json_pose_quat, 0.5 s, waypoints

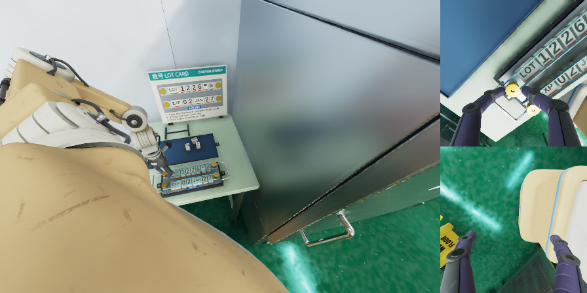R -3 -303 597, 0 0 -100, 0 100 0, 126, tips 0 -74 146, 0 74 147. L 141 473 914, 0 0 -100, 26 -97 0, 27, tips 0 22 146, 0 -22 147. Base. Head 43 50. Camera 68 54 1518, 46 44 -77, 68 -73 0
{"right": {"position": [-0.003, -0.303, 0.597], "rotation": [0.001, 0.000, -1.000, 0.001], "gripper": 0.126, "thumb": [0.000, -0.074, 0.146], "index": [0.000, 0.074, 0.147]}, "left": {"position": [0.141, 0.473, 0.914], "rotation": [0.001, -0.992, -0.129, 0.002], "gripper": 0.027, "thumb": [0.000, 0.022, 0.146], "index": [0.000, -0.022, 0.147]}, "base": [0.000, 0.000, 0.000], "head": [0.754, 0.880]}

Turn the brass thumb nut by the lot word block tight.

{"right": {"position": [-0.003, -0.304, 0.596], "rotation": [0.000, 0.000, -1.000, 0.001]}, "left": {"position": [0.141, 0.474, 0.914], "rotation": [0.002, -0.753, -0.658, -0.001], "gripper": 0.029, "index": [0.000, -0.023, 0.147]}, "base": [0.000, 0.000, 0.001]}
